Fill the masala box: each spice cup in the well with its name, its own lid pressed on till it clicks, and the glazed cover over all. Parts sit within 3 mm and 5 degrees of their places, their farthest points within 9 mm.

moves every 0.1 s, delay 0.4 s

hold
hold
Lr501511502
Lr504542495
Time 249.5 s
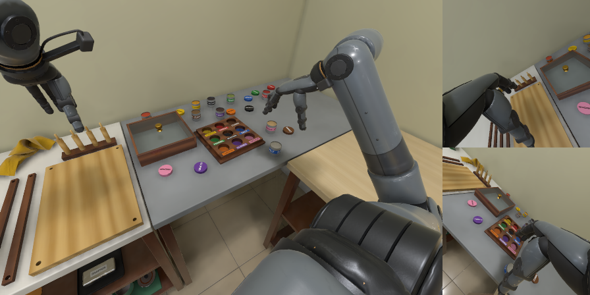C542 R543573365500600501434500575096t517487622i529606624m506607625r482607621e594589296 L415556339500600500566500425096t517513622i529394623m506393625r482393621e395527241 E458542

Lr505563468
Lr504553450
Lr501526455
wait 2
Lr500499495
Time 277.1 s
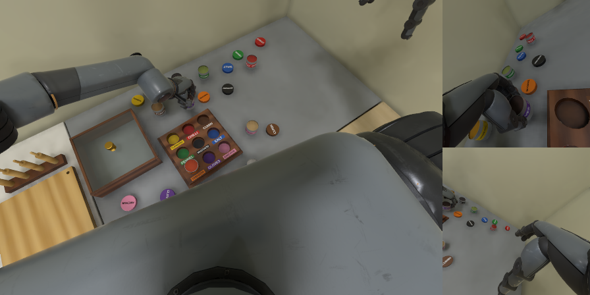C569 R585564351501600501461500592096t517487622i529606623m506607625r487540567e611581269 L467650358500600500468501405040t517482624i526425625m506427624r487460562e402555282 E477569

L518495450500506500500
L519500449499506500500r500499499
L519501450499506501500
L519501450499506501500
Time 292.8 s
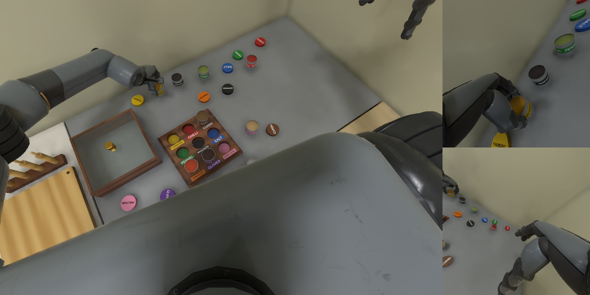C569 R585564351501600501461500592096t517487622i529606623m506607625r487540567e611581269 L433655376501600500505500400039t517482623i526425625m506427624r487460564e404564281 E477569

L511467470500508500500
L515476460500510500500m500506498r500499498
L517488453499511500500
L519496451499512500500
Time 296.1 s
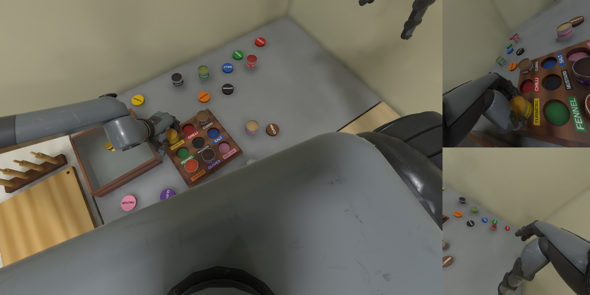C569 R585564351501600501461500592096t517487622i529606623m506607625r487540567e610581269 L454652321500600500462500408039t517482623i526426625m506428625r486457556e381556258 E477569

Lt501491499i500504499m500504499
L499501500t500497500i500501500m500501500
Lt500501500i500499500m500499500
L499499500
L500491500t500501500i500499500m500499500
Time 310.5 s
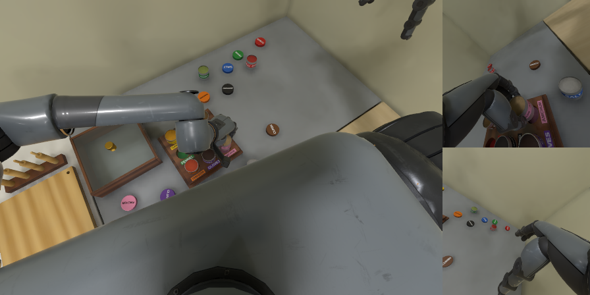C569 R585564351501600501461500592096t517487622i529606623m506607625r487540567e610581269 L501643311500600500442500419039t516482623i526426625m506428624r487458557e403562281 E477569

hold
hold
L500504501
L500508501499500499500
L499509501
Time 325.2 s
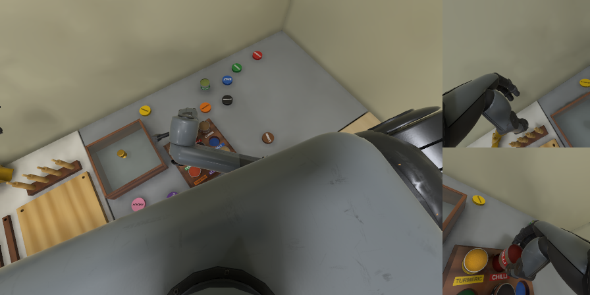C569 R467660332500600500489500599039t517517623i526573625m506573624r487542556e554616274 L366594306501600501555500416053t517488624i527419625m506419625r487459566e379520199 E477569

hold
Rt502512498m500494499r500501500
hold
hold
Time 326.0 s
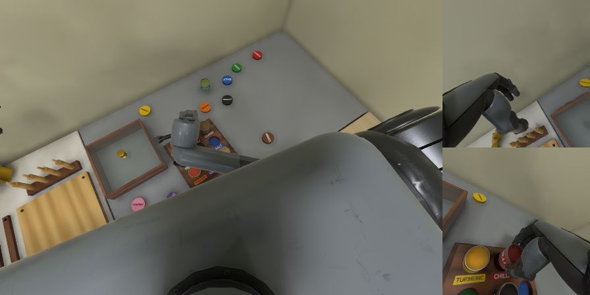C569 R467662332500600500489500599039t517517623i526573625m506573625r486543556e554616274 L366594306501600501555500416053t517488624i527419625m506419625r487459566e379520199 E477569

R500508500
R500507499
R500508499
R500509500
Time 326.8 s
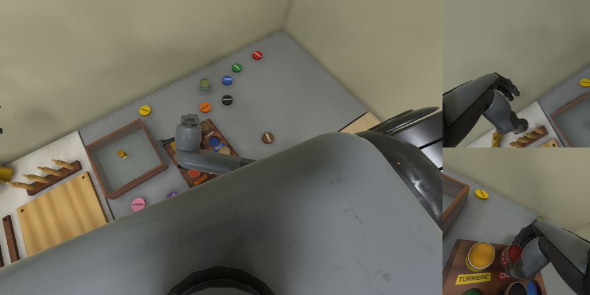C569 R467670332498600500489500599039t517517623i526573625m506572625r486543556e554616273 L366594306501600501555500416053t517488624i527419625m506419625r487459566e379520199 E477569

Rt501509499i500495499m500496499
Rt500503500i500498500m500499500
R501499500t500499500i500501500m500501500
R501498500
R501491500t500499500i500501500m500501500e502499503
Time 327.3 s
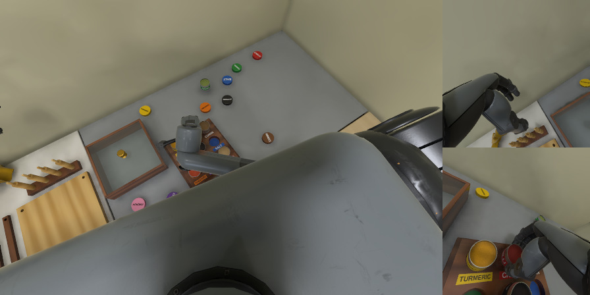C569 R467672332498600500489500599039t518517623i526573625m506572625r486543556e554616273 L366594306501600501555500416053t517488624i527419625m506419625r487459566e379520199 E477569

R502481499500501500500t500499500i500502500m500501500e504499502
R509471495500505500500t500495500i501505500m500505500
R517466489500510500500t500494500i501508500m500509500r500499505
R527471482500514499500t500496500r500497506
R534480477500516499500r500498507
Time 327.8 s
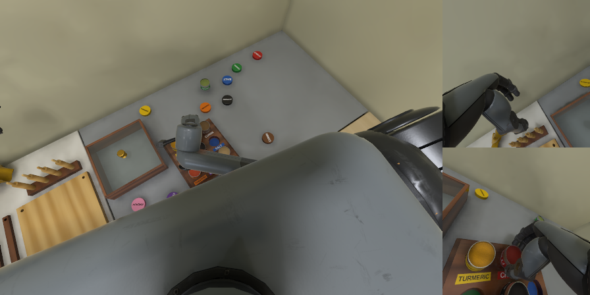C569 R468667331498600500489500599043t517515624i526575625m506574625r486543556e555616274 L366594306501600501555500416053t517488624i527419625m506419625r487459566e379520199 E477569

R537490476500517499500r500499505
R537497477500518499500r500500504e517497473
R536500477500518499500
R535500478500518499500r500500502
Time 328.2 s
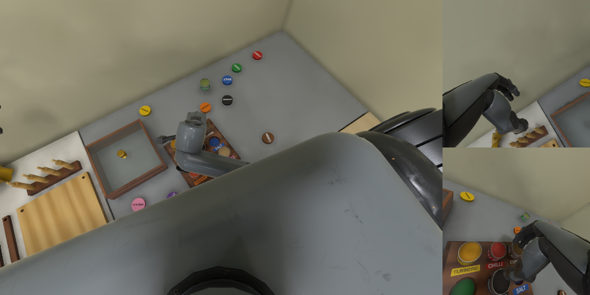C569 R478655325498600500508500600056t517510624i527582625m506583625r487540562e560617264 L366594306501600501555500416053t517488624i527419625m506419625r487459566e379520199 E477569

R535501478500518498500
R535501478500518499500
R535500478499518499500
R536501477499518499500e514488474
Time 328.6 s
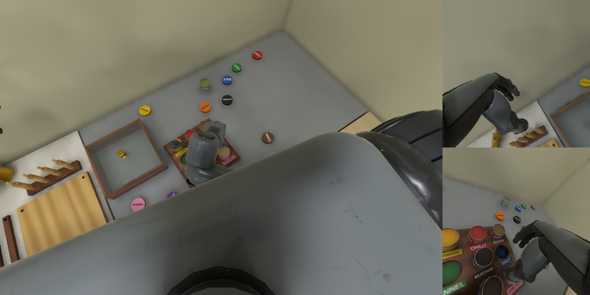C569 R494654315498600501534500594056t517510624i527583625m506583625r487540566e566614252 L366594306501600501555500416053t517488624i527419625m506419625r487459566e379520199 E477569

R538502476500517499500
R538504476500516499500
R534508479500514499500
R528512483500511499500
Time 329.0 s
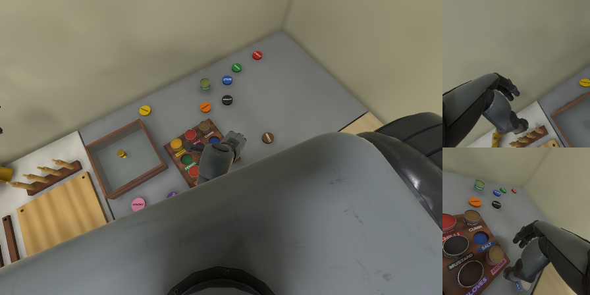C569 R509654305499600500558500581056t517510624i527583625m506583625r487540567e572610239 L366594306501600501555500416053t517488624i527419625m506419625r487459566e379520199 E477569

R518514489499506499500
R509514495499503499500
R503511498
R500507500
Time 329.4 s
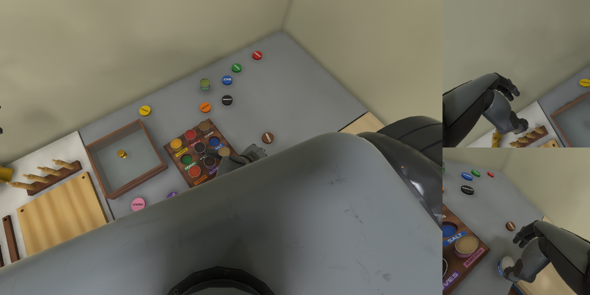C569 R524658296499600501574500567056t517510624i527583625m506583625r487540567e579602229 L366594306501600501555500416053t517488624i527419625m506419625r487459566e379520200 E477569

R500504500
R500502500e502501504
hold
hold
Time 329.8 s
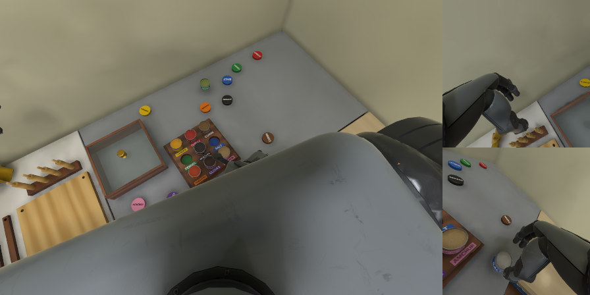C569 R526662294500600500576500565056t517510624i527583625m506583625r487540567e579602227 L366594306501600501555500416053t517488624i527419625m506419625r487459566e379520199 E477569

hold
R499507500
R498514499
R498516499
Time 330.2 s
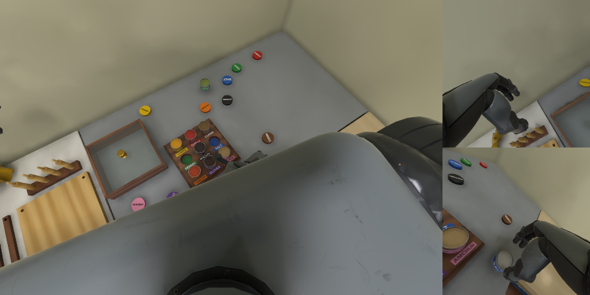C569 R526663294500600500576500565056t517510624i527583625m506583625r487540567e580602228 L366594306501600501555500416053t517488624i527419625m506419625r487459566e379520199 E477569

R499515500t500503500i500497500m500497500
R500515500t500505500i500495500m500495500
R500514500m500495500
R500510500t500505500i500495500m500495500
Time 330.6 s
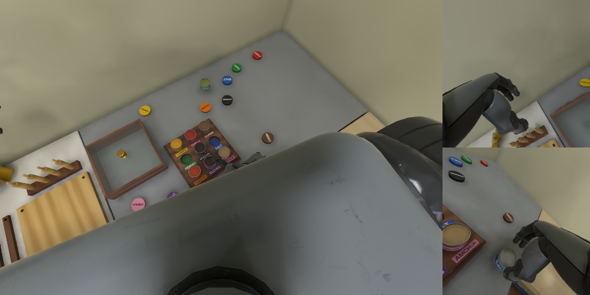C569 R526668294500600500576500565056t517510624i527583625m506583625r487540567e579603229 L366594306501600501555500416053t517488624i527419625m506419625r487459566e379520199 E477569

R500506500t500504500i500495500m500494500
R500503500t500504500i500495500m500494500
Rt500504500i499495500m500494500
Rt500503500i500499500m500499500
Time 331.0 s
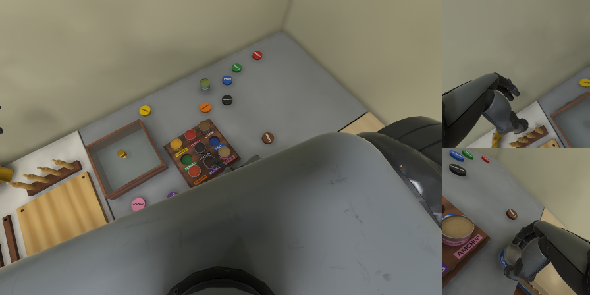C569 R526673294500600500576500565046t517515624i526578625m506578625r487540567e578604229 L366594306501600501555500416053t517488624i527419625m506419625r487459566e379520199 E477569

Rt500508499i500498499m500498499r500500498
Rt500513498i500496499m500496498r500500497
R501499500
R500496500t501513498i499493499m500493498r500500497
R500488500r500500497
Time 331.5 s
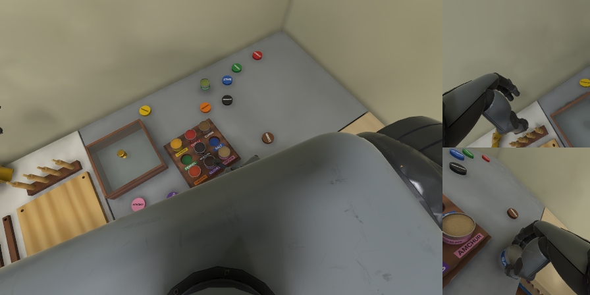C569 R525674294500600500576500565041t517516624i526574625m506574625r487540567e578604230 L366594306501600501555500416053t517488624i527419625m506419625r487459566e379520199 E477569

R499478501500499500500
R495466505500495500500r500500497e506498503
R488459511500491500500e505502509
R478463521500487500500e496511518
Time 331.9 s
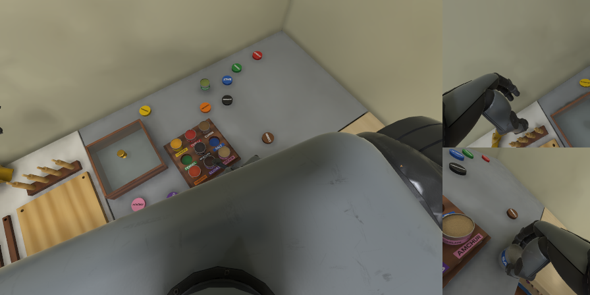C569 R525672294500600500576500565039t517518623i526574625m506574625r487540563e578603229 L366594306501600501555500416053t517488624i527419625m506419625r487459566e379520199 E477569

R469472530500485500500r500501497e487518527
R463484535500483500500e482521534
R460494537500482501500e480520538
R460500538500482501500e479517539
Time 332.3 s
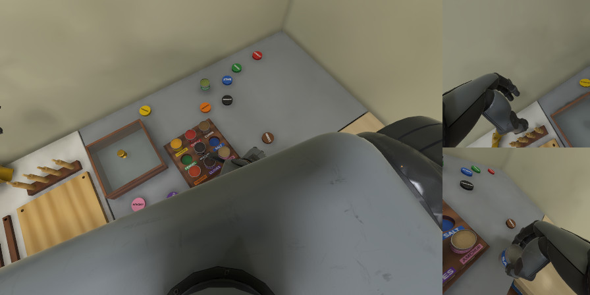C569 R522658298500600500569500572039t517518623i526574625m506574625r487540560e579603231 L366594306501600501555500416053t517488624i527419625m506419625r487459566e379520200 E477569

R461502537500484500500r500501499e478513538
R466507532500487500500
R473512525500490501500
R483514516500494501500
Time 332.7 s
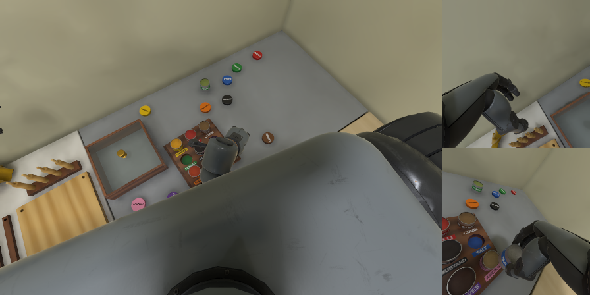C569 R504652315500600500545500589039t517518623i526574625m506574625r487541557e570613249 L366594306501600501555500416053t517488624i527419625m506419625r487459566e379520199 E477569

R492514508
R498513502
R500511500
R501508499
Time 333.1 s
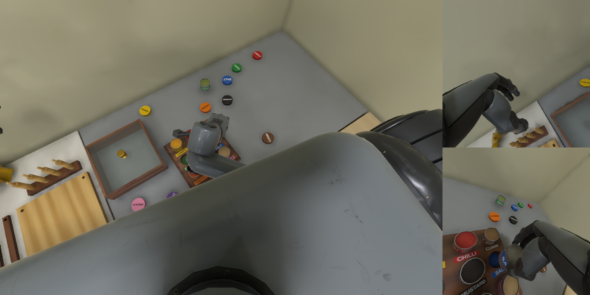C569 R492656325501600500531500595039t517518623i526574625m506574625r486542556e563616258 L366594306501600501555500416053t517488624i527419625m506419625r487459566e379520199 E477569

R501505499
R500503500
R500502500
hold
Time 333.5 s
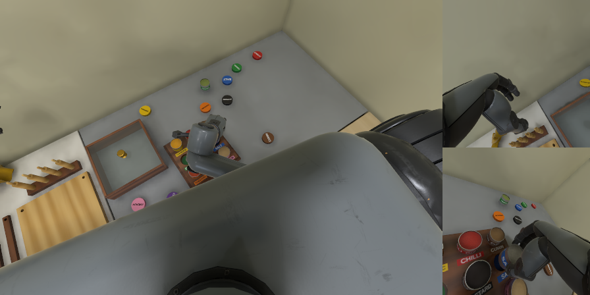C569 R491662327500600500531500595039t517518623i526574625m506574625r486542556e562616260 L366594306501600501555500416053t517488624i527419625m506419625r487459566e379520199 E477569

hold
hold
R500503501
R500507501
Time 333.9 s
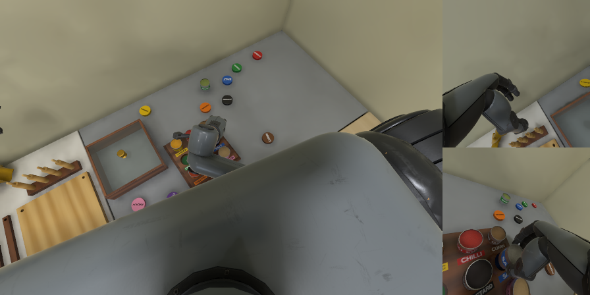C569 R491663327500600500531500595039t517518623i526574625m506574625r486542556e562616260 L366594306501600501555500416053t517488624i527419625m506419625r487459566e379520199 E477569

R499508501t503512498
R500508500
R500507500
R500508500
R500509500
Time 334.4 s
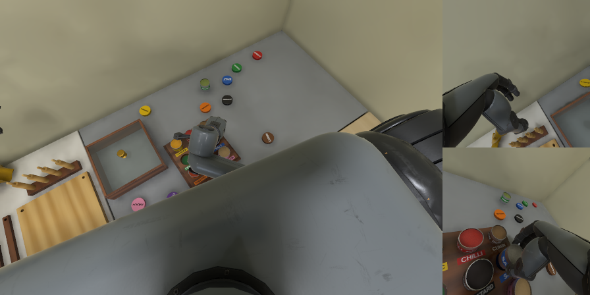C569 R491665327500600500531500595039t517518623i526574625m506573625r486542556e562616260 L366594306501600501555500416053t517488624i527419625m506419625r487459566e379520199 E477569

R500509500t500513498
R500508500e503500503
R500506500
hold
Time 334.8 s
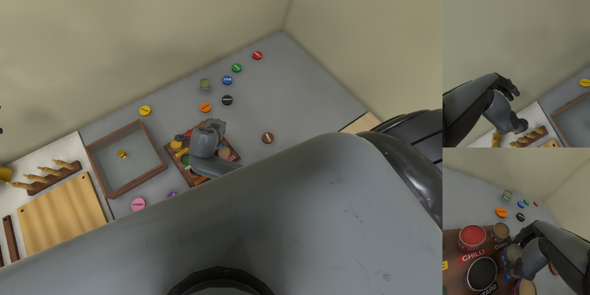C569 R491668327500600500531500595039t519518624i526574625m506573625r486542556e562616260 L366594306501600501555500416053t517488624i527419625m506419625r487459566e379520199 E477569

R501501500500499500500
hold
R500501500
Rt500509499i500495499m500496499
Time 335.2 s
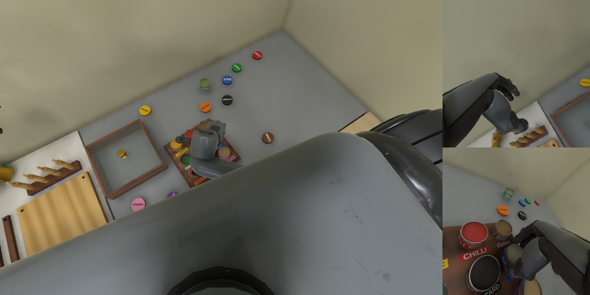C569 R491671327500600500531500595039t518518624i526574625m506573624r486542556e562616261 L366594306501600501555500416053t517488624i527419625m506419625r487459566e379520199 E477569

Rt500503500i500498500m500498500
Rt500499500i500501500m500501500
R500500500t500499500i500502500
R500498500i500501500
R500490501m500501500
R500481504t500496500i500503500m500504500
R498474514t500492500i501507500m500510500r500499504
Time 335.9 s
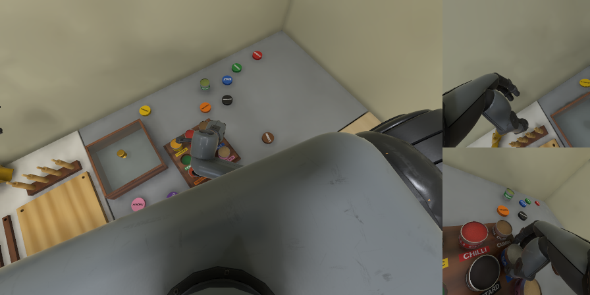C569 R491671327500600500530500595042t518516624i526575625m506574625r486542556e562616261 L366594306501600501555500416053t517488624i527419625m506419625r487459566e379520199 E477569

R496471526t499494500m500508500r500499505
R494478539t499497500r500500506
R492487547t499500500m500501500r500499506e483499532
R491494551t500501500r500499505e482497535
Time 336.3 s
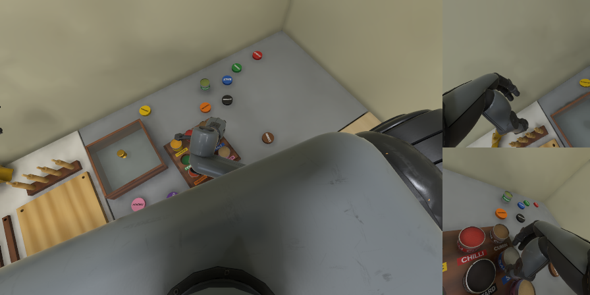C569 R490664330500600500530500595049t518513624i526578625m506579625r487542557e561616262 L366594306501600501555500416053t517488624i527419625m506419625r487459566e379520199 E477569

R492498551500501501500e482495535
R492500550
R492500550r500500501
R492500550
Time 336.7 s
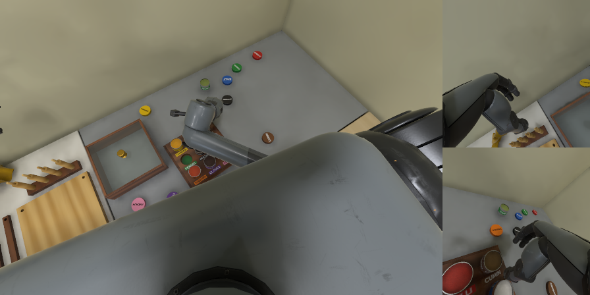C569 R488657346501600500530500595057t517510624i527582625m506583625r487541564e556617271 L366594306501600501555500416053t517488624i527419625m506419625r487459566e379520199 E477569

R492500551e485484540
R492500551e487479543
R493501550e482478537
R494503543
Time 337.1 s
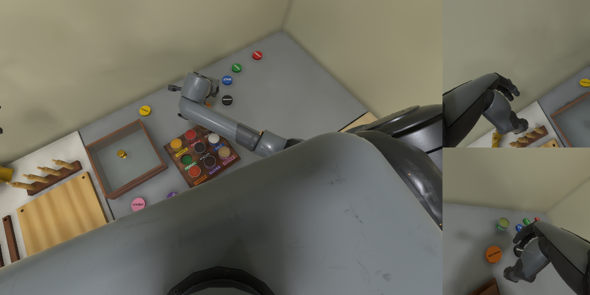C569 R484657371500600500531500595056t517510624i527583625m506583625r487540566e545612290 L366594306501600501555500416053t517488624i527419625m506419625r487459566e379520199 E477569

R495504534
R496507523
R498509513
R500508506
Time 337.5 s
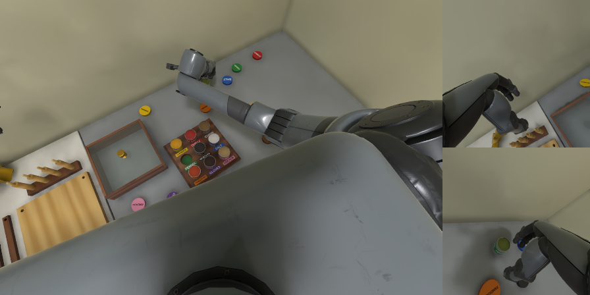C569 R481658392500600499531501595056t517510624i527583625m506583625r487540567e537603305 L366594306501600501555500416053t517488624i527419625m506419625r487459566e379520199 E477569

R500506502
R500504500
R501502499
R500501499
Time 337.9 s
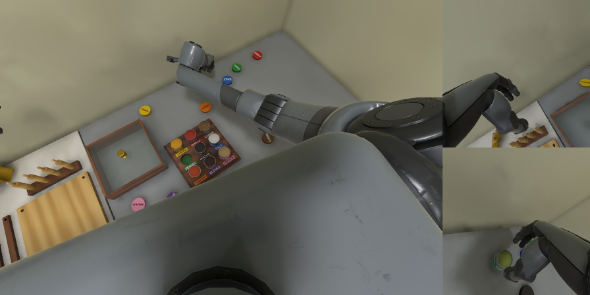C569 R480661400500600500531500595056t517510624i527583625m506583625r487540567e532599310 L366594306501600501555500416053t517488624i527419625m506419625r487459566e379520199 E477569

hold
R500500500
hold
R501501500
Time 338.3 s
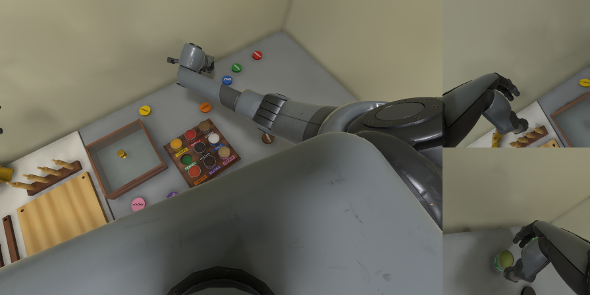C569 R480662400500600500531500595056t517510624i527583625m506583625r487540567e532599310 L366594306501600501555500416053t517488624i527419625m506419625r487459566e379520199 E477569

R501507501
R501514501
R500517500
R500517500t500503500i500497500m500497500
R500515500t500505500i500495500m500495500
R500513500m500495500
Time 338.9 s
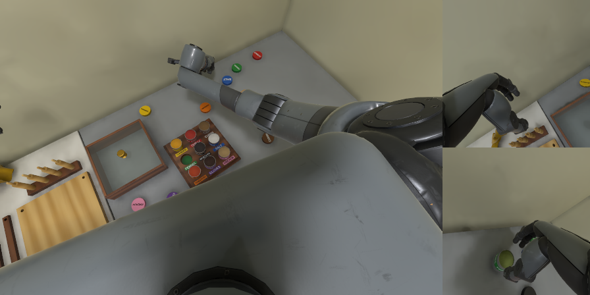C569 R480665400500600500531500595056t517510624i527583625m506583625r487540567e530599310 L366594306501600501555500416053t517488624i527419625m506419625r487459566e379520199 E477569

R500510500t500504500i500495500m500495500
R500506500t500504500i500495500m500495500
R500503500t500504500i500495500m500495500
Rt500504500i500495500m500495500
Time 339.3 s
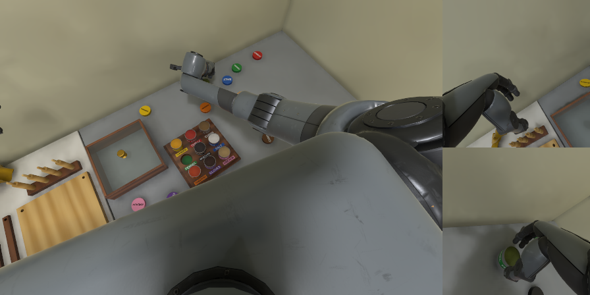C569 R480672400500600500531500595050t517513624i526579625m506580625r487540567e527598310 L366594306501600501555500416053t517488624i527419625m506419625r487459566e379520199 E477569

Rt500500499i500499500m500499500
Rt500505499i500498499m500498499r500500499
Rt501510498i500497499m500497498r500500497
R500499500t501513498i500495499m500495498
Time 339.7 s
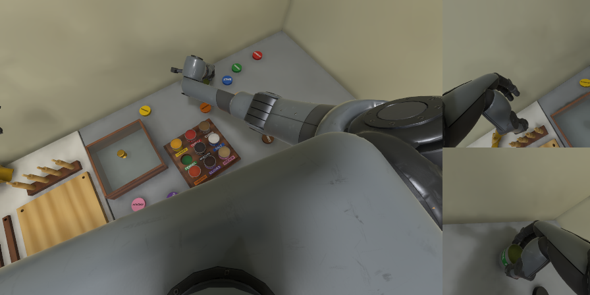C569 R480674400500600500531500595041t517516624i526574625m506574625r487540567e526597310 L366594306501600501555500416053t517488624i527419625m506419625r487459566e379520199 E477569

R500496500r500500497
R500488500i500494500m500494499r500500497
R500479498
R500468492500499500500r500500497e521508498
R498461483500498500500r500500497e527510497
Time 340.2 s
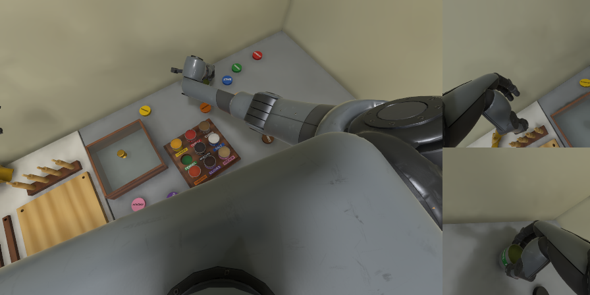C569 R480674400500600500531500595040t517518623i526574624m506574624r487541564e526597310 L366594306501600501555500416053t517488624i527419625m506419625r487459566e379520199 E477569

R495465470500497500500
R493475458499496499500r500501497
R492486451499496499500
R491494448500496500500
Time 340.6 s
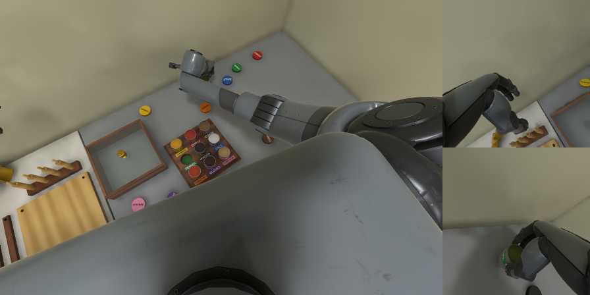C569 R480663398500600500530500595039t517518623i526574625m506574624r487541561e535601308 L366594306501600501555500416053t517488624i527419625m506419625r487459566e379520199 E477569

R491499447500496500500r500501499e514514475
R491500447499495499500e512512477
R491501447499495499500e510511476
R490501447500495500500e508510476
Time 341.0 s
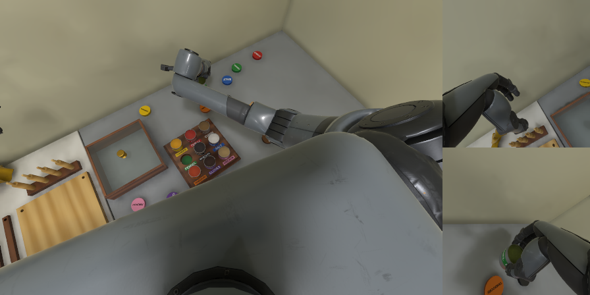C569 R477654382500600500525500597039t517518623i526574625m506574624r487541558e541606302 L366594306501600501555500416053t517488624i527419625m506419625r487459566e379520199 E477569

R490500447500495500500e508508476
R490500447499495500500e506507477
R490500447499495500500e507504483
R491500447500496500500e506503486
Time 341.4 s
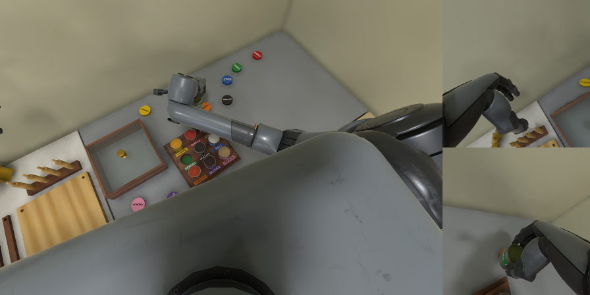C569 R473654359500600500519500598039t517518623i526574625m506574624r486542557e547612291 L366594306501600501555500416053t517488624i527419625m506419625r487459566e379520199 E477569

R491501448500496500500
R491502450500496500500
R492505456500497500500
R494508464499498500500
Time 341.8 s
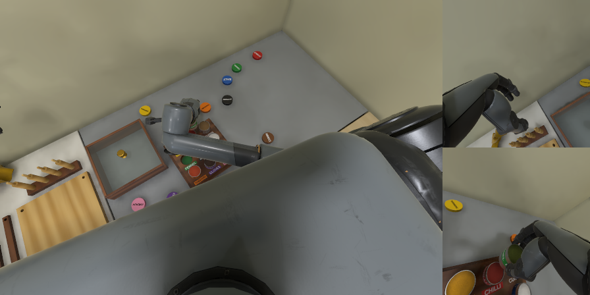C569 R468654333500600500510500599039t517518623i526574625m506574624r486542557e551615280 L366594306501600501555500416053t517488624i527419625m506419625r487459566e379520199 E477569

R496511476
R498512487
R499511495500499500500
R500510499e501500503
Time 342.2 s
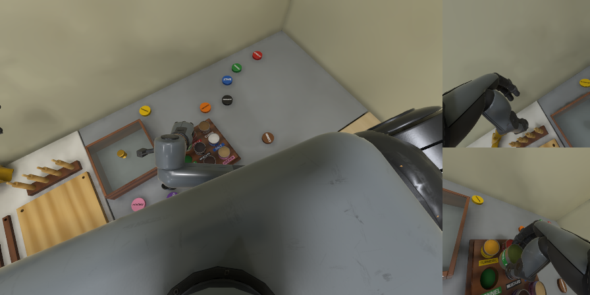C569 R464655312500600501506499600039t517518623i526574625m506574624r486542557e551617272 L366594306501600501555500416053t517488624i527419625m506419625r487459566e379520199 E477569

R501508500
R500505501
R500503500
R500501500
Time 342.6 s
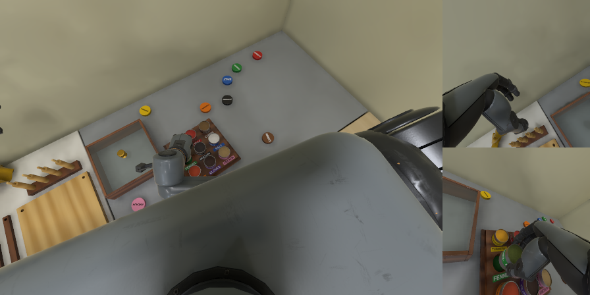C569 R463660307500600500504500600039t517518623i526574625m506574624r486542557e551617271 L366594306501600501555500416053t517488624i527419625m506419625r487459566e379520199 E477569

hold
hold
R500505501501500501500
R500509501501500503500
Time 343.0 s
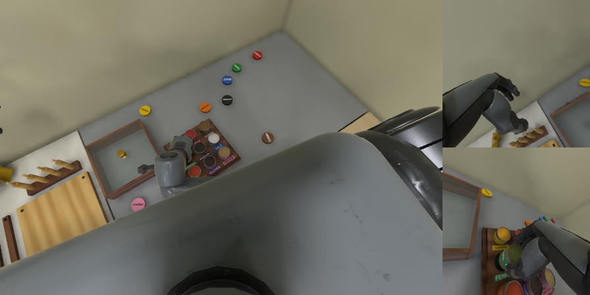C569 R463663307500600500504500600039t517518623i526574625m506574624r486542557e551617271 L366594306501600501555500416053t517488624i527419625m506419625r487459566e379520199 E477569

R500510500
R501509500
R501508500
R500508500
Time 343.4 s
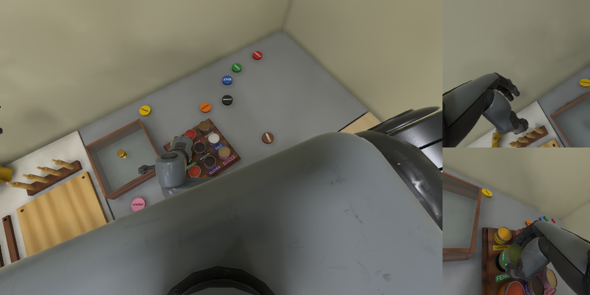C569 R463665307498600501504499600039t517518623i526574625m506574624r486542557e552617271 L366594306501600501555500416053t517488624i527419625m506419625r487459566e379520199 E477569

R500509500
R500509500
R500507499
R500505499
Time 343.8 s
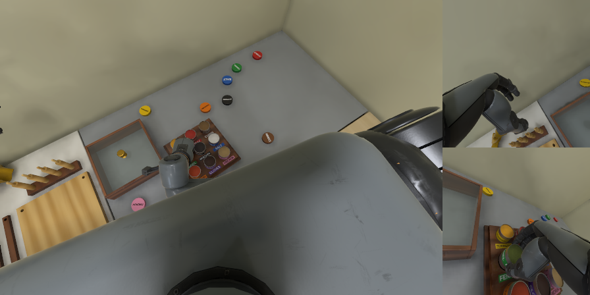C569 R463668307497600501504499600039t517518623i526574625m506574624r486542557e552617270 L366594306501600501555500416053t517488624i527419625m506419625r487459566e379520199 E477569

R500503500
hold
hold
hold
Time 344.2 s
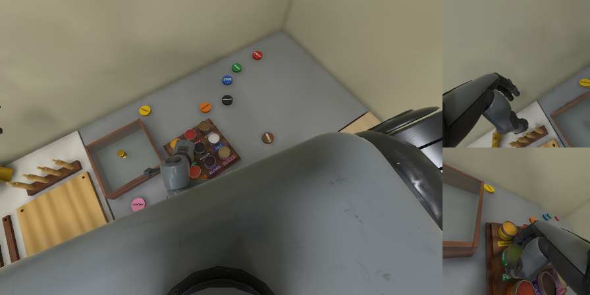C569 R463672307497600501504499600039t517518623i526574625m506574624r486542557e552617270 L366594306501600501555500416053t517488624i527419625m506419625r487459566e379520199 E477569

Rt500506499i500497499m500497499
R500501500t501500500i500501500m500500501
Rt500499500m500501500
R501499500
R502491501t500499500i500501500m500501499
R504481503501501500500t500498500i500502500m500502500e504499503
R512474510501504500500t500492500i501510500m500509500r500499503e508499504
R521473518500506500500m500509500r500499505e512498503
